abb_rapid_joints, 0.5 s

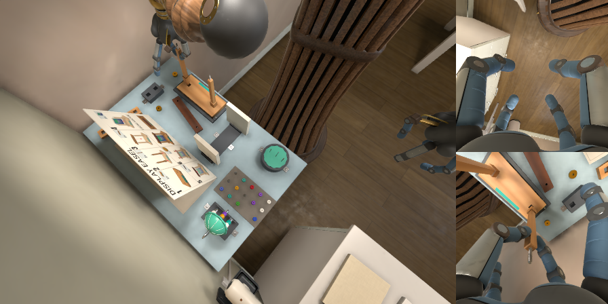R joints -2 60 130 114 -43 -72 -20, 222 -567 1034, 0 0 -100, -37 -93 0, 9, tips 0 -15 177, 115 0 177, 0 13 177, -119 0 176. L joints 93 61 -136 129 37 -80 99, 347 307 1084, 0 0 -100, -71 -71 0, 90, tips 0 55 179, 55 0 179, 0 -55 179, -54 0 179. Torso joints 741. Base. Camera 745 -161 1740, -28 -11 -95, -34 94 -1
T_ROB_R: MoveAbsJ [-2.0,59.7,130.5,114.5,-43.4,-72.4,-19.6], vmax, fine, tool0;
T_ROB_R: g_MoveTo 8.7;
T_ROB_R: Set_thumb [0.0,-15.2,177.4];
T_ROB_R: Set_index [115.4,0.0,177.3];
T_ROB_R: Set_middle [0.1,13.1,177.5];
T_ROB_R: Set_ring [-119.4,0.0,175.9];
T_ROB_L: MoveAbsJ [93.3,60.6,-136.5,129.5,37.4,-79.7,99.1], vmax, fine, tool0;
T_ROB_L: g_MoveTo 89.9;
T_ROB_L: Set_thumb [0.0,54.8,178.8];
T_ROB_L: Set_index [54.7,0.0,178.9];
T_ROB_L: Set_middle [0.0,-54.7,178.9];
T_ROB_L: Set_ring [-54.3,0.0,179.1];
Set_torso [740.6];
Set_base [0.0,0.0,0.0];

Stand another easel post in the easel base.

T_ROB_R: MoveAbsJ [-1.4,58.5,130.9,111.5,-43.9,-70.9,-17.8], vmax, fine, tool0;
T_ROB_R: g_MoveTo 0.0;
T_ROB_R: Set_thumb [0.0,12.7,157.4];
T_ROB_R: Set_index [115.0,0.0,177.5];
T_ROB_R: Set_middle [0.1,-26.3,144.2];
T_ROB_R: Set_ring [-119.0,0.0,176.1];
T_ROB_L: Set_thumb [0.0,54.7,178.8];
T_ROB_L: Set_index [54.7,0.0,179.2];
T_ROB_L: Set_middle [0.0,-54.7,179.2];
T_ROB_L: Set_ring [-54.7,0.0,179.2];
Set_base [-0.1,0.1,0.0];
